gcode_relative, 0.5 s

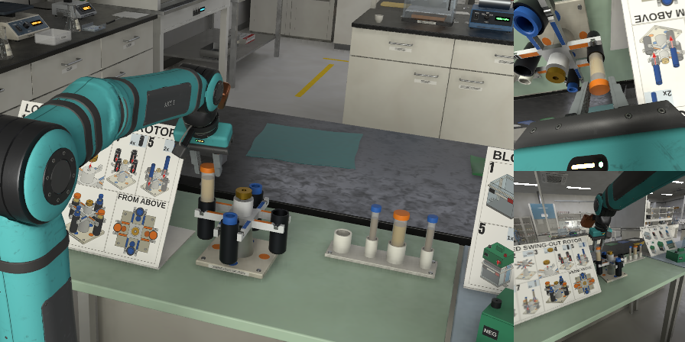R 613 -196 994, 43 -11 -90, 25 97 0, 33. Camera -808 -219 1570, 92 -5 -38, -3 -100 6

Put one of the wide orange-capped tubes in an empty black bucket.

G91 G1 X0.3 Y0.5 Z-35.4 A0.0 B0.0 C0.0 S27.2
